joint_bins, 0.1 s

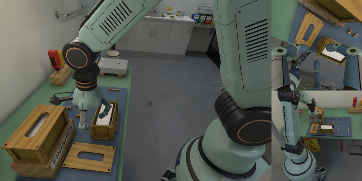R joints -30 15 114 -6 43 89, 374 216 181, 4 1 -100, 57 -82 1, 56, tips 0 -36 138, 31 18 138, -31 18 138. Torso joints 288. Base. Camera 63 403 572, 46 -66 -59, -78 -61 8

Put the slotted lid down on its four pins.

128 136 128 127 123 130 101 128 128 128 128 128 128 128 128 128 128 128 128 128
